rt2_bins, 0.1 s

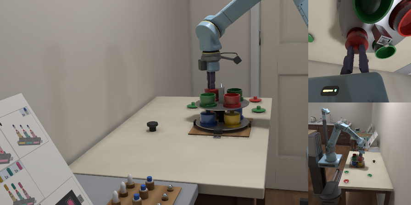R 497 -191 1002, -1 0 -100, -50 87 0, 13. Base. Camera 265 1160 1287, 31 -92 -24, -95 -30 -6

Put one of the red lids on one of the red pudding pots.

0 128 128 128 128 128 128 171 128 128 128
